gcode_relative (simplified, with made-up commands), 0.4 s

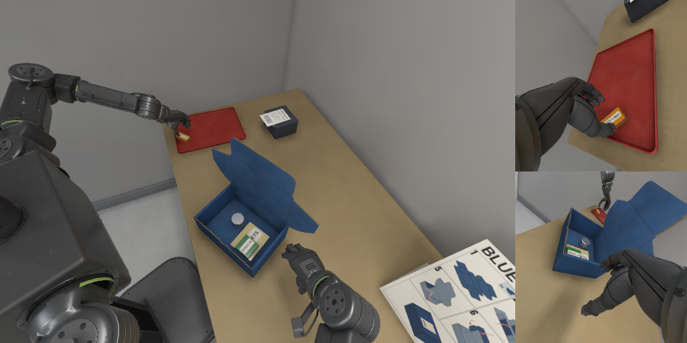R 402 -320 981, 2 7 -100, 35 94 7, 74, tips 13 -4 104, 18 83 106, 4 83 105, -11 83 102, -23 82 89. L 486 372 886, 0 1 -100, -95 -31 0, 42, tips 13 -12 104, 18 -67 105, 3 -67 105, -11 -68 102, -23 -69 92. Base. Camera 242 -348 1571, 40 42 -81, 75 -66 2

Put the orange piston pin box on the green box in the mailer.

T1 G91 G1 X0.0 Y0.0 Z0.0 A0.0 B0.0 C0.0 S73.8
T2 G91 G1 X0.3 Y4.3 Z-17.7 A0.0 B0.1 C1.6 S42.2
